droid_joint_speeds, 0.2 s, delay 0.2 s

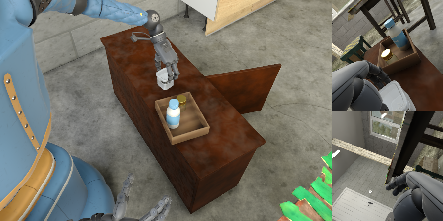R joints 26 17 -72 79 -126 -50 -114, 449 59 608, 25 90 36, 96 -27 0, 90, tips 16 -7 124, 28 100 125, 6 100 125, -17 100 121. L joints -15 49 24 68 -75 57 90, 328 606 466, 2 -1 -100, -84 54 -2, 62, tips 17 -6 124, 27 -85 125, 6 -85 124, -13 -42 56. Torso joints 143. Camera 563 -186 1257, -17 60 -78, 96 29 1

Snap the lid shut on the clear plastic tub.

[0.00, 0.00, 0.00, 0.00, 0.00, 0.00, 0.00, 0.06, 0.000, 0.000, 0.000, 0.000, 0.000, 0.000, 0.000, 0.000, 0.000, 0.000, 0.000, 0.000, 0.15, -0.04, -0.11, -0.17, 0.00, 0.00, -0.12, 0.50, 0.000, 0.000, 0.000, 0.000, 0.000, 0.000, 0.000, 0.000, 0.000, 0.000, 0.000, 0.000, 0.000]
